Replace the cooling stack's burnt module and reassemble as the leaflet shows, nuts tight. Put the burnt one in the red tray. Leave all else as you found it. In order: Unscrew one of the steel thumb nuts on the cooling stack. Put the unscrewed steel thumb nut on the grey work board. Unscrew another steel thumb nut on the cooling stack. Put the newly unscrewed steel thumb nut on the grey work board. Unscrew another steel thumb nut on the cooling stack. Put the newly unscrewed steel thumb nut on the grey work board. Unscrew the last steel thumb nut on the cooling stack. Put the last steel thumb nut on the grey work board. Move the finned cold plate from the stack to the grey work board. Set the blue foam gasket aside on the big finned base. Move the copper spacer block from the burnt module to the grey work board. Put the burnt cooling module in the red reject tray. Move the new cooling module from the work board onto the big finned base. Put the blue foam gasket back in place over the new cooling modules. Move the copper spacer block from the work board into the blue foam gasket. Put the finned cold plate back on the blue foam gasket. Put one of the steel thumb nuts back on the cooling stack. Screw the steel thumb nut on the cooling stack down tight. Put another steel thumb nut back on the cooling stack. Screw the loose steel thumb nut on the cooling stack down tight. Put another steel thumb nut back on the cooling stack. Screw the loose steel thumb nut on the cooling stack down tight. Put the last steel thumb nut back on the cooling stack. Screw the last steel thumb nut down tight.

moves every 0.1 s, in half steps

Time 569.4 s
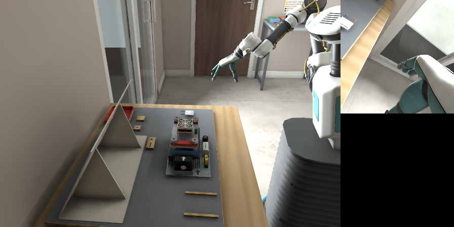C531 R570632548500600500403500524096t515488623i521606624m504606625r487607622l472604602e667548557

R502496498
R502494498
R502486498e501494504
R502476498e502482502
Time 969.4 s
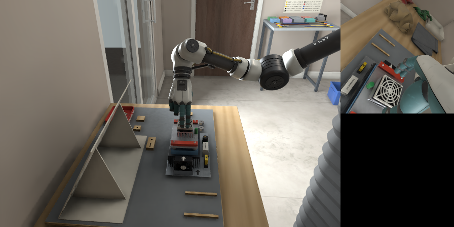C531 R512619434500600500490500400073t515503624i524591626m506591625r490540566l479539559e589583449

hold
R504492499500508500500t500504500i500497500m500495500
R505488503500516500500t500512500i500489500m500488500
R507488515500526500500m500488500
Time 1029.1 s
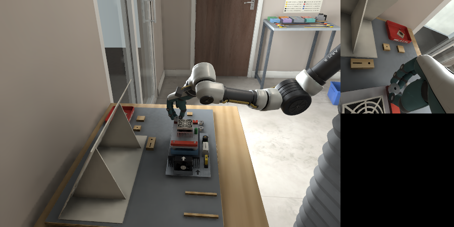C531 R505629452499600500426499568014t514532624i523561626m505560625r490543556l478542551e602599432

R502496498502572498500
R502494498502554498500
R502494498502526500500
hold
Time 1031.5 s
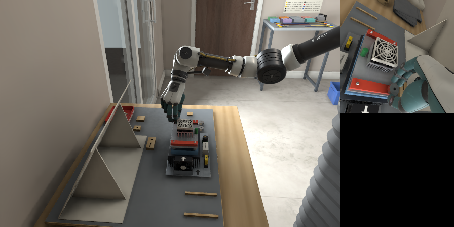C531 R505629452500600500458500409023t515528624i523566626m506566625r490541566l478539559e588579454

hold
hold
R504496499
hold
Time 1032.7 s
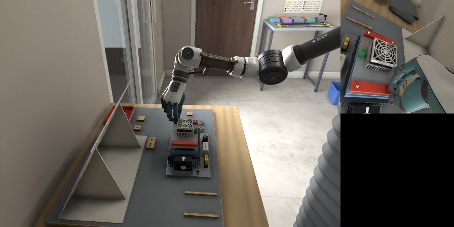C531 R505629452500600500453500412015t514531624i524560626m506560625r490541564l479539558e591581456

R504496497500562500500i497484493r500500497
R504496497500570500500r500500497l501500498
R504496497500572502500r500500497l500500498
R502496498500570502500i497483494r500500497l500500498
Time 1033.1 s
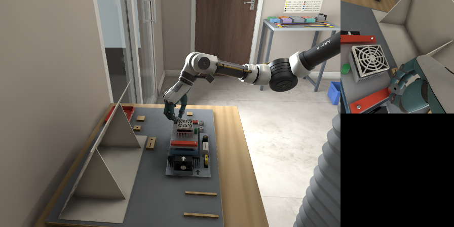C531 R505629452500600500418500443014t513531624i523560625m505560625r490541561l479540555e602590459

R502496498500570500500
R502496498500570500500r500501497l500501498
R502496498502572500500
R502496498502572500500
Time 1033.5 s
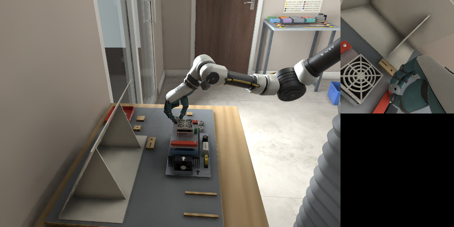C531 R505629452500600500400500497013t511531624i523560626m505560625r490541557l479541552e607597453

R502496498502572500500t509530487m501486493r499501498l500501498
R502496500500570500500
R502496500500562500500
R504496499502544500500
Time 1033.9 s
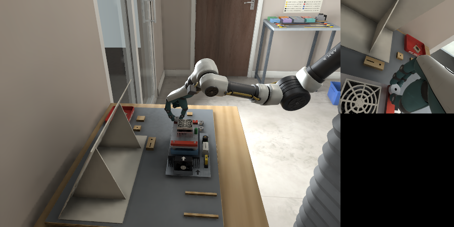C531 R505629452500600499409500541013t513532624i523558625m508562625r490542556l478542551e606600442

R504496499502530500500t510531487i498486494m498483492r500501500
R504496501502524500500
R504496501502524498500
R504496501502524498500t509530488i497488495m497481491
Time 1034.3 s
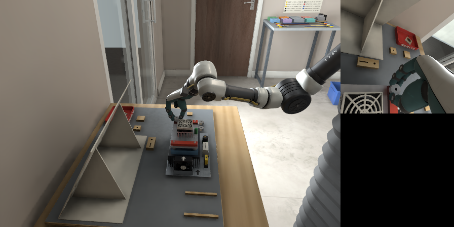C531 R505629452500600500418500557013t513532624i525557625m509563625r490543556l478542551e604600437

R504496501500524500500
R504496501500524500500
R504496499500498500500
hold
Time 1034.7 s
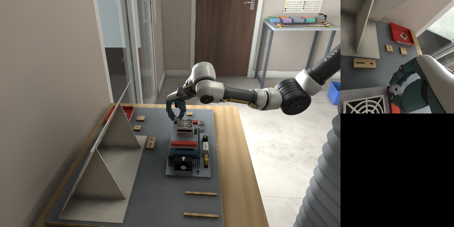C531 R505629452500600500421500562013t515532624i524557625m508563625r490543556l478542551e603600434

hold
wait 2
Rt506525490i497489496m498483492
Rt503511497i499496498m499493497
Rt500499500i500501500m500501500
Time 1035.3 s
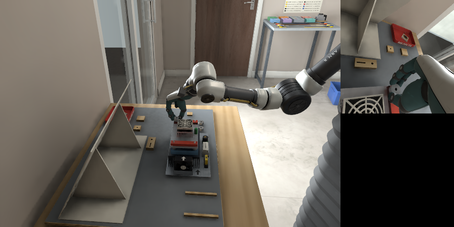C531 R505629452500600500421500561013t515532624i524558625m508563625r490543556l478542551e603600435

Rt500497500i500503500m500503500
Rt500495500i500504500m500504500
Rt500490500i500513500m500510500r500500503l500499503
R502496498t500492500i500514500m499508500r500499504
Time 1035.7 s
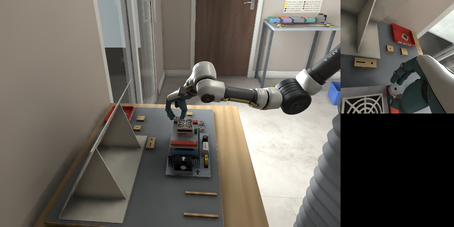C531 R505629452500600500421500561025t515526624i524564625m508568626r490543556l478541551e603600435

Rt500495500i499509500m499504500r500497505l501498506
Rt500499500i499502500r500498505l500499504
Rm499498500r500500504l500500503
Ri500498500r500501503l500500502
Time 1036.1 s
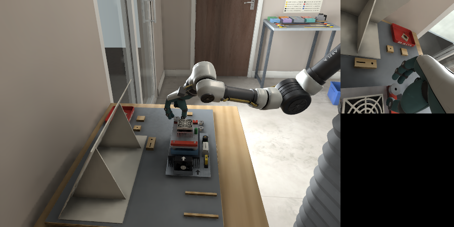C531 R505629452500600500421500561035t515521624i524572625m506572626r490541564l478540557e603600435

Ri500499500r500500502
Rr500500502
Rl501500501
R502494500r500500501
R502478500
R504460499l500499501
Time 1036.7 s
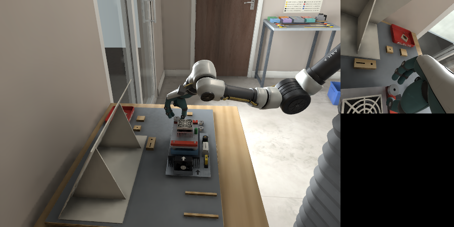C531 R505627452500600500421500561035t515521624i524572625m506571626r490541566l479540559e603600435

R511456504500494500500
R519466513500488500500
R532482526500480500500
R542496536500472500500
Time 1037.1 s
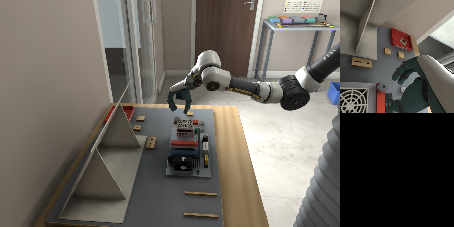C531 R508621455500600500416500555035t515521624i524572625m506571626r490541566l478539560e605600441

R549504543500466500500
R554506544500464500500
R556510546500462500500
R556514544500462500500
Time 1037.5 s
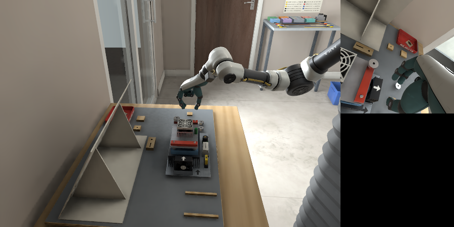C531 R520624466500600501404500528035t515521624i524572625m506571626r490541566l478539560e619598463

R557534540500466500500
R556556536498470498500
R546574524498480498500
R533582514
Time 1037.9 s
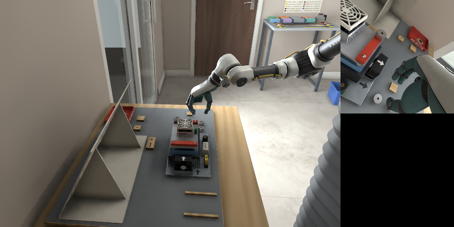C531 R530637472501600500401501510035t515521624i524571625m506571626r490541566l478539560e634589481

R521574502500498500500
R514556499
R506528499
hold
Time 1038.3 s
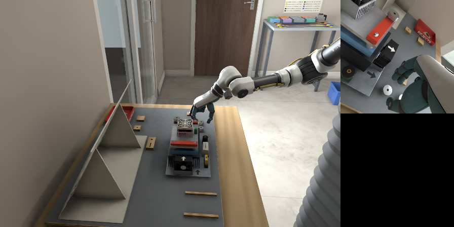C531 R533647473501600500400501510035t515521624i524572625m506571626r490541566l478539560e637593477

hold
hold
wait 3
R498498498
hold
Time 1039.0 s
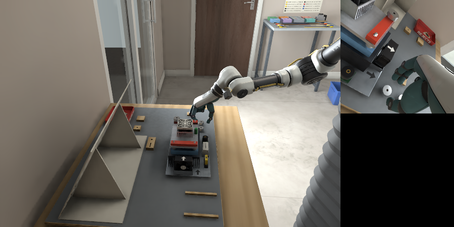C531 R533647473500600500400500510035t515521624i524572625m506571626r490541566l478539560e637593476

hold
hold
R499518496
R499536494500498502500
R499542494
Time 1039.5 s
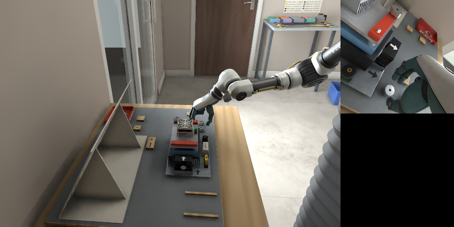C531 R532650473500600500400500510035t515521624i524572625m506571626r490541566l478539560e637596473

R499530496
R500516498
hold
hold
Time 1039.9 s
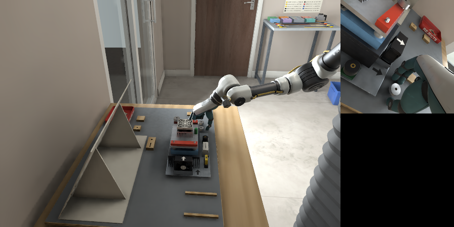C531 R532656472500600500400500509035t515521624i524572625m506571626r490541566l478539560e637598471

Rt500501500
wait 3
R502498500
hold
Rm500501499
hold
hold
Rt500512500i500488500m500489500
hold
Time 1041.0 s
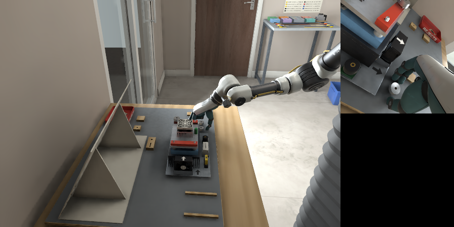C531 R532656473500600500400500509032t515523625i524570626m506570625r490541566l478539560e637598471

Rt500511500i500494500m500489501
Rt500502499i500496499
Rt500505498m500499499
Rt501511496i499493498m500497497r500500498l501501498
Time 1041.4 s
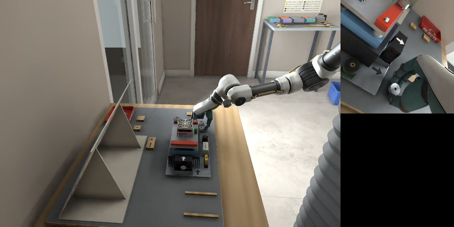C531 R532656473500600500400500509018t515529625i524562625m506561626r490541566l478539560e637598471

Rt501512497i499495499r500500497
R500498498t501513496i499494498l501501497
Rt501512497r500500497l501500497
Ri499493498m500496499r500500497
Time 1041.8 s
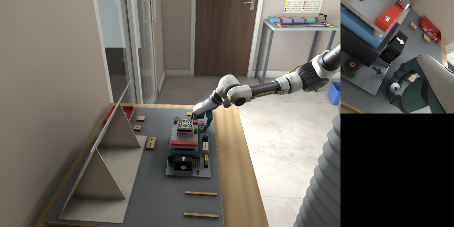C531 R532656473500600500400500509016t515531624i524562625m506562625r490541563l479540557e637598471

Rt502512497m500495498l500500498
Rr500500497l500500498
Rl500500498
hold
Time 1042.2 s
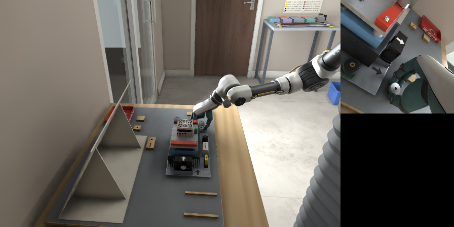C531 R532656473500600500400500509016t515531624i524561625m506562625r490540559l479540554e637598471

Rt502514496r500501497l500501498
R500488498
R500474498
R495452497500496500500t502513496i498492497r500501499l500501499
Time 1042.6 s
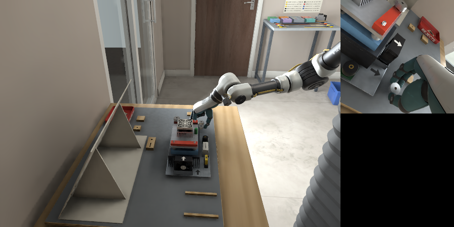C531 R532653473500600500400500509015t515531624i524562626m506562625r490541557l479541552e637597472

R487428495500488500500
R478410494500476500500
R470400494500468500500r499501499
R469404490498464500500
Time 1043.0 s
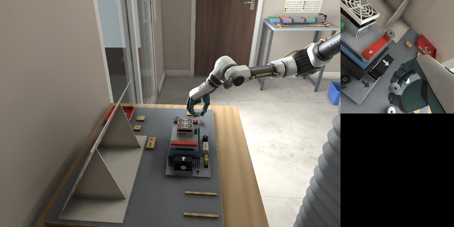C531 R527635472499600500400499491015t515531624i524562625m506562625r490542556l478541551e633588482

R470410484500462500500
R476422474500462500500
R482436463500462498500
R488452451500462498500
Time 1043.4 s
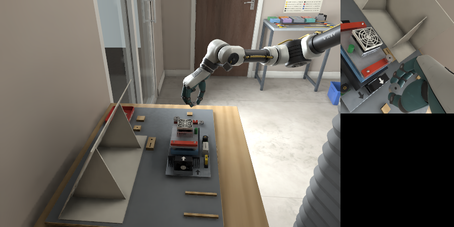C531 R523620466500600500407500464015t515531624i524562625m506562625r490543556l478541551e625579486

R494468440498462500500
R498480431498462500500
R498486427500462500500
R497490425500462500500
